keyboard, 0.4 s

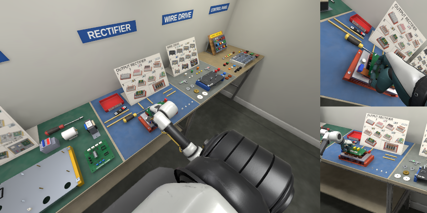R -36 615 455, -4 100 7, -55 -8 83, 1, tips 17 34 106, 19 57 108, 6 44 71, -10 40 63, -21 39 57. Base. Head -39 48. Camera 698, 0 74 67, 100 0 0

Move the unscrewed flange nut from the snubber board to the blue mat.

> a2 q38 x1 thumb -1 -1 1 middle 0 0 -2 ring 0 0 -1 little 0 0 -1
